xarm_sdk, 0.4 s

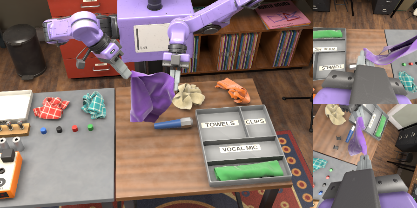R 541 -131 373, 13 53 -84, 74 51 44, 2. L 499 35 255, 69 -16 -71, -22 -97 0, 6. Base. Camera 1461 -80 1177, -69 4 -72, 8 100 -2
right.set_servo_cartesian([541.4, -130.6, 373.4, 152.3, -18.8, 134.6])
right.set_gripper_position(18)
left.set_servo_cartesian([499.3, 35.4, 254.5, -179.8, -44.8, -13.1])
left.set_gripper_position(56)
base.move(0.0, 0.0, 0.0)

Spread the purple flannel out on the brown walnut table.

right.set_servo_cartesian([550.5, -139.4, 363.5, 152.7, -22.9, 115.7])
right.set_gripper_position(27)
left.set_servo_cartesian([527.5, 56.5, 283.9, -179.8, -44.8, -19.1])
left.set_gripper_position(45)
base.move(0.1, 0.0, 0.0)
